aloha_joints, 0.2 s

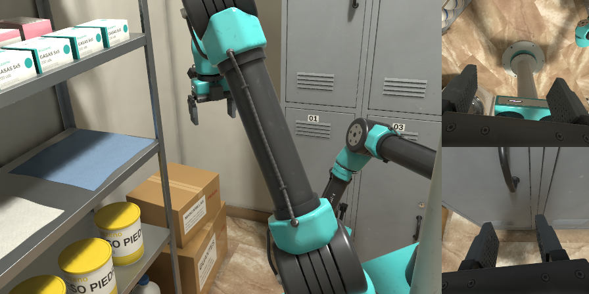R joints 13 89 84 34 -65 -21, 633 -330 473, 67 -51 -54, -61 -79 0, 51. L joints -20 22 107 -22 60 29, 556 177 1086, 0 0 -100, -5 -100 0, 94. Camera -443 561 1515, 83 -33 -44, -39 -92 -5
[-0.343, 0.386, 1.861, -0.380, 1.048, 0.508, 1.00, 0.223, 1.553, 1.474, 0.586, -1.139, -0.359, 0.54]

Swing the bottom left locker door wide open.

[-0.343, 0.386, 1.861, -0.380, 1.048, 0.508, 1.00, 0.229, 1.552, 1.445, 0.589, -1.115, -0.376, 0.47]
